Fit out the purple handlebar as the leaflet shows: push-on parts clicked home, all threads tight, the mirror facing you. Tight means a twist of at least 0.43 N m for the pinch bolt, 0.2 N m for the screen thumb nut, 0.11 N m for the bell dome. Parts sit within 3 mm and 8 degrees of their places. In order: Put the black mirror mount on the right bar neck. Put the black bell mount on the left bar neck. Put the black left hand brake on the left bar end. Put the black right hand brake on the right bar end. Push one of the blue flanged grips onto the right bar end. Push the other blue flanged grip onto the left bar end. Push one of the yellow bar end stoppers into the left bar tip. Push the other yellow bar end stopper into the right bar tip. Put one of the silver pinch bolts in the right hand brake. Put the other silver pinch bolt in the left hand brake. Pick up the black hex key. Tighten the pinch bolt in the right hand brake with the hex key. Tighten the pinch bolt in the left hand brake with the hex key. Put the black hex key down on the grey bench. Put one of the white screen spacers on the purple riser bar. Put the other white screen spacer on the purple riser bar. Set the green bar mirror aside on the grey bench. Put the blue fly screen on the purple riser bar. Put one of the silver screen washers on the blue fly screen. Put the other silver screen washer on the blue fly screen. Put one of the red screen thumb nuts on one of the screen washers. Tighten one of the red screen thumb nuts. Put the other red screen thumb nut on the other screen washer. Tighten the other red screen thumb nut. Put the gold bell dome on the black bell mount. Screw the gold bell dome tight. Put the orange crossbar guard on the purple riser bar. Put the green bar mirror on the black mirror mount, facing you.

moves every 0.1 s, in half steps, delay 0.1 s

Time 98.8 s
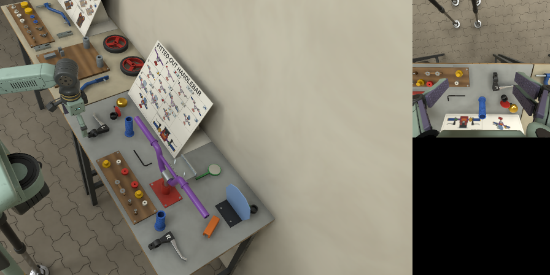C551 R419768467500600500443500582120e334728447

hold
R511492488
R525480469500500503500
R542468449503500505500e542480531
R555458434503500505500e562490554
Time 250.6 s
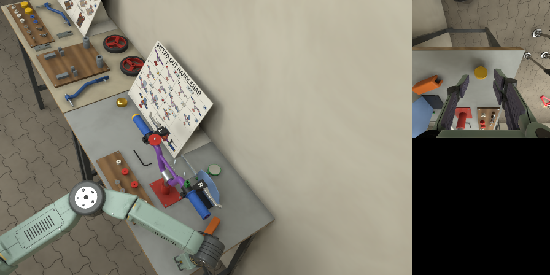C551 R526802361482595526418500443050e452735375

R496526507
R497516503
R499506502
hold
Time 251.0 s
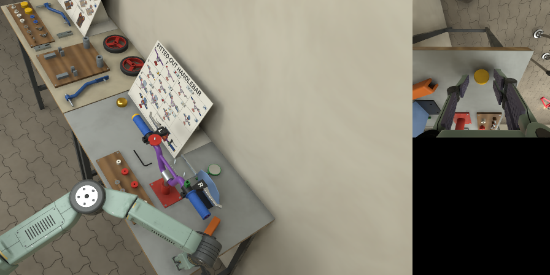C551 R525807363482595526418500443050e451737377

R500500500
hold
R500500500500500500460
R500500500500500500460
R500500500500500500460
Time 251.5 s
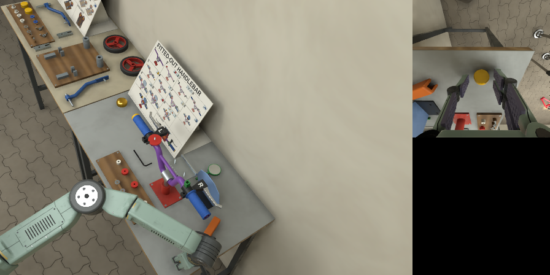C551 R525808363482595526418500443050e451737377

R500500500500500500460
R500500500500500500464
hold
hold
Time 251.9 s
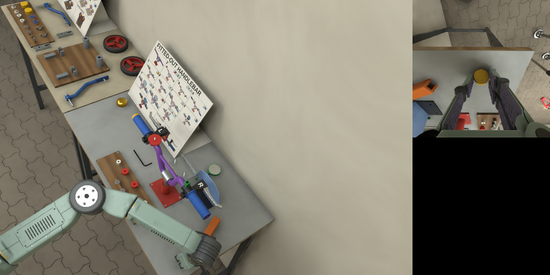C551 R525808363482595526418500443031e451737377

hold
hold
hold
R500474500504500498500
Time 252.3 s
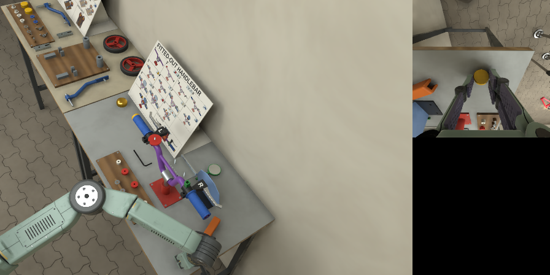C551 R525808363482595526418500443030e451737377

R504448501510496495500
R516430503525492490500
R527428505540486485500
R534426506550484480500
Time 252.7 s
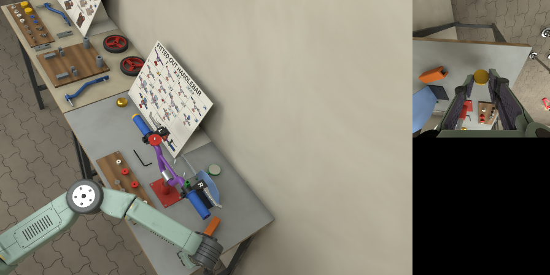C551 R527797364486592537421512440030e451732374

R535428509554484475500
R535430509554486473500
R536432508553488470500
R534434506552490468500
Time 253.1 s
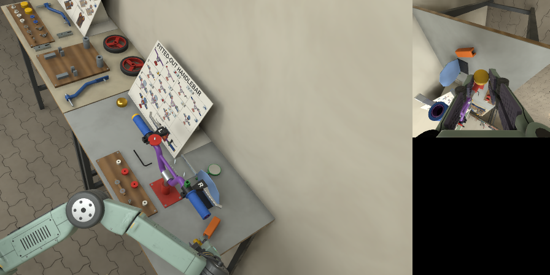C551 R535781365495574567433548443030e455724362

R536430508552492466500
R536428508546496466500e512496465
R532432509541498469500e511504478
R515462519530500478500
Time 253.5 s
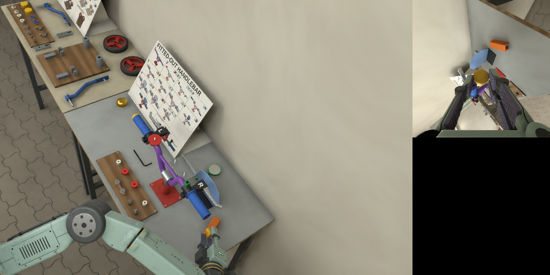C551 R542766367506546589452579462030e459721352

R497492524516500488500
R491506522507500495500
R494504513
hold
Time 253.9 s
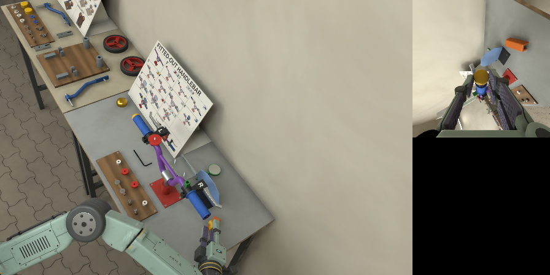C551 R542764371509535593459587472030e458721353

R500502500500500500500
hold
hold
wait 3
R497498503
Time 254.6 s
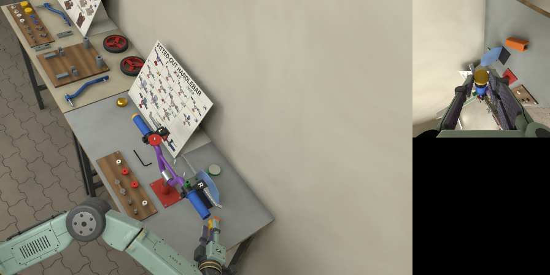C551 R542764371509535593459587472030e458721353

R495498506
R492498509
R491498511
R492500512
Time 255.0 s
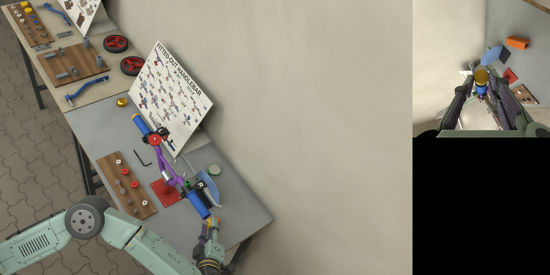C551 R541764373509535593459587472030e457720354

R492500512e497506516
R494500510e497510519
R494500510e497508516
Re498504509
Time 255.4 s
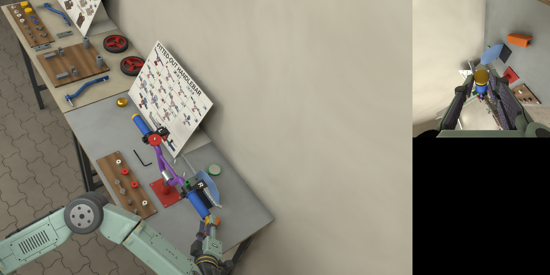C551 R540764375509535593459586471030e456720357

hold
hold
hold
R495500506
R491500513
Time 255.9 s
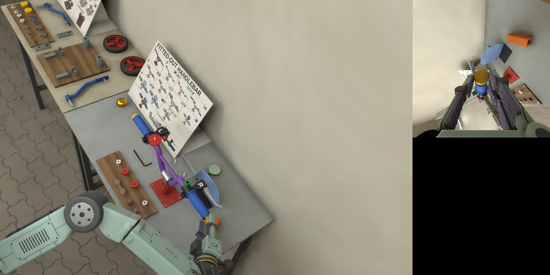C551 R539764375509535593459586471030e456721359

R489500522503496500500
R489502525504494501500
R489504528503492503500
R486504531503492503500
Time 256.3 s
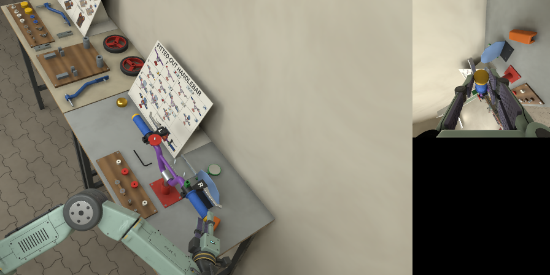C551 R538764377508533594459587473030e455721360

R488504529
hold
hold
R498500509497498500500
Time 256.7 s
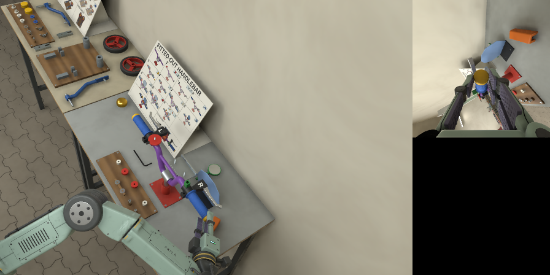C551 R538764378508533594459587473031e455721360

R504500490496504499500
R505500488
hold
hold
